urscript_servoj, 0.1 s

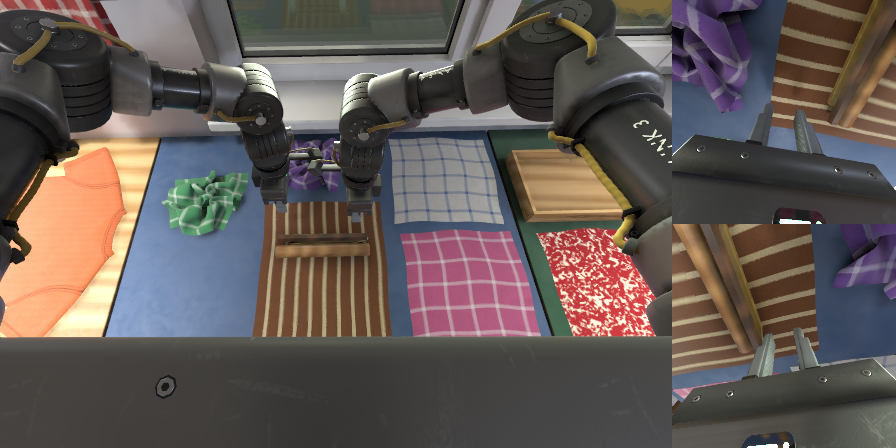R joints 85 2 -119 85 -61 -3 83, 490 -45 833, 0 0 -100, 100 3 0, 28. L joints 83 12 -115 84 -62 -4 74, 519 122 828, 0 0 -100, -100 -2 0, 30. Torso joints 796. Base. Head 0 62. Camera 115 0 1473, 47 0 -88, 0 -100 0
servoj([1.4856, 0.0270, -2.0778, 1.4839, -1.0576, -0.0438, 1.4426]) # right
rq_move(191) # right
servoj([1.4478, 0.2175, -2.0141, 1.4748, -1.0900, -0.0757, 1.2843]) # left
rq_move(186) # left
set_torso([0.796])
set_base([0.000, 0.000, 0.0000])
set_head([-0.0015, 1.0812])

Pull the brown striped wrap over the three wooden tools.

servoj([1.4864, 0.0330, -2.0865, 1.4152, -1.0459, -0.0145, 1.3775]) # right
servoj([1.4455, 0.2175, -2.0145, 1.4728, -1.0883, -0.0772, 1.2827]) # left
set_base([0.000, 0.000, 0.0003])
set_head([-0.0042, 1.0815])
